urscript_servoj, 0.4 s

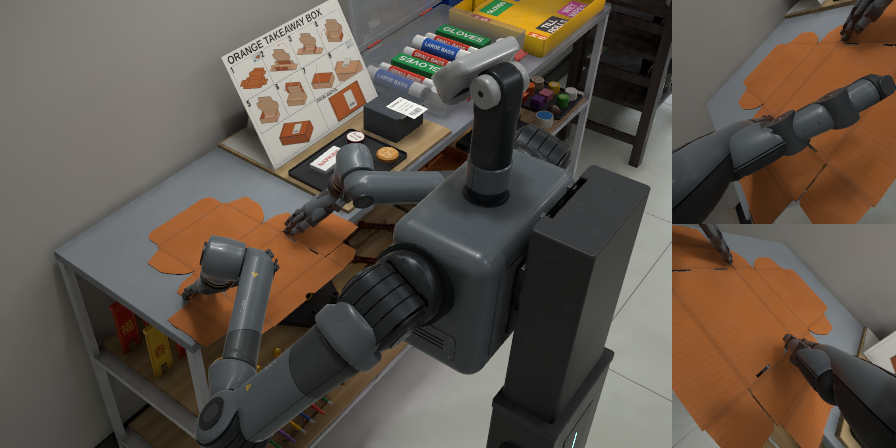R joints 15 44 -37 119 29 -80 38, 499 -169 813, -22 -6 -97, 95 20 -22, 30, tips 58 103 74, 33 143 97, 6 156 97, -22 144 97. L joints 25 47 -45 116 34 -76 42, 514 142 814, -21 7 -97, -94 26 22, 96, tips 124 -4 34, 34 -144 95, 6 -155 99, -22 -144 97. Torso joints 639. Base. Camera -379 865 2002, 49 -59 -65, -78 -62 -2
servoj([0.2693, 0.7606, -0.6384, 2.0683, 0.5111, -1.4043, 0.6697]) # right
rq_move(176) # right
set_thumb([0.058, 0.103, 0.074]) # right
set_index([0.033, 0.143, 0.097]) # right
set_middle([0.006, 0.156, 0.097]) # right
set_ring([-0.022, 0.144, 0.097]) # right
servoj([0.4289, 0.8223, -0.7895, 2.0214, 0.5957, -1.3338, 0.7373]) # left
rq_move(0) # left
set_thumb([0.124, -0.004, 0.034]) # left
set_index([0.034, -0.144, 0.095]) # left
set_middle([0.006, -0.155, 0.099]) # left
set_ring([-0.022, -0.144, 0.097]) # left
set_torso([0.639])
set_base([0.000, 0.000, 0.0000])

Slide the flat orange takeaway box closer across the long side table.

servoj([0.2925, 0.7543, -0.6389, 2.0480, 0.5517, -1.4337, 0.6565]) # right
rq_move(217) # right
set_index([0.034, 0.143, 0.096]) # right
set_middle([0.006, 0.144, 0.110]) # right
servoj([0.4504, 0.8153, -0.7886, 2.0040, 0.6371, -1.3583, 0.7206]) # left
set_middle([0.006, -0.145, 0.109]) # left
